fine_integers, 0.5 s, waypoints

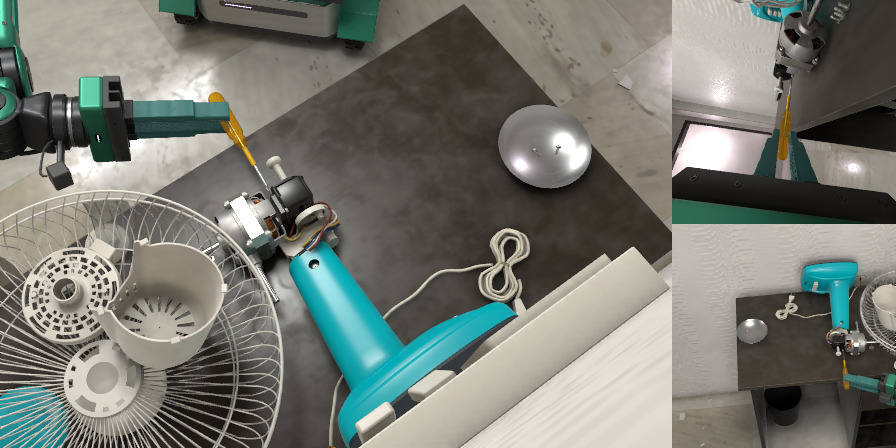R 970 138 32, -28 95 -16, 11 -13 -99, 17. Camera 1404 372 901, -34 -6 -94, -17 98 0
96954,13800,3241,-17036,-3074,1682,1712

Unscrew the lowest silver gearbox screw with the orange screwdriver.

96954,14032,3162,-17047,-3087,1692,0
